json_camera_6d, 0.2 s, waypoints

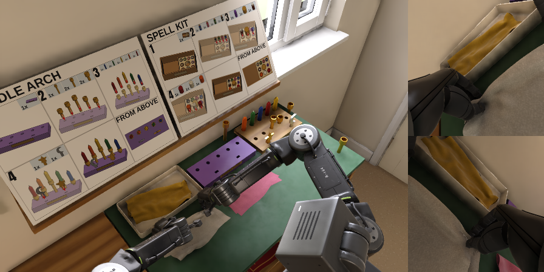R 7 267 1240, 5 73 68, -65 -49 58, 0, tips 13 31 105, 18 44 106, 3 42 106, -10 39 103, -24 40 92. L -125 346 1163, 1 70 71, 65 54 -54, 4, tips 13 -33 104, 18 -48 106, 4 -52 105, -11 -46 102, -23 -47 92. Base. Camera 1091, 0 -70 -72
{"right": {"position": [0.007, 0.267, 1.240], "rotation": [-0.759, 0.470, -0.452, -0.650, -0.494, 0.577], "gripper": 0.000, "thumb": [0.013, 0.031, 0.105], "index": [0.018, 0.044, 0.106], "middle": [0.003, 0.042, 0.106], "ring": [-0.010, 0.039, 0.103], "little": [-0.024, 0.040, 0.092]}, "left": {"position": [-0.125, 0.346, 1.163], "rotation": [0.763, -0.466, 0.448, 0.647, 0.538, -0.541], "gripper": 0.004, "thumb": [0.013, -0.033, 0.104], "index": [0.018, -0.048, 0.106], "middle": [0.004, -0.052, 0.105], "ring": [-0.011, -0.046, 0.102], "little": [-0.023, -0.047, 0.092]}, "base": [0.000, 0.000, 0.000]}

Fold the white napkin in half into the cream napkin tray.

{"right": {"position": [0.008, 0.269, 1.242], "rotation": [-0.758, 0.472, -0.449, -0.650, -0.497, 0.575], "gripper": 0.000, "thumb": [0.020, 0.074, 0.076], "index": [0.015, 0.019, 0.092], "middle": [0.005, 0.027, 0.097], "ring": [-0.010, 0.038, 0.103], "little": [-0.023, 0.041, 0.092]}, "left": {"position": [-0.125, 0.346, 1.163], "rotation": [0.763, -0.466, 0.448, 0.647, 0.537, -0.541], "gripper": 0.000, "thumb": [0.014, -0.044, 0.099], "index": [0.017, -0.042, 0.102], "middle": [0.004, -0.049, 0.104], "ring": [-0.011, -0.045, 0.102], "little": [-0.023, -0.049, 0.092]}, "base": [0.000, 0.001, 0.000]}
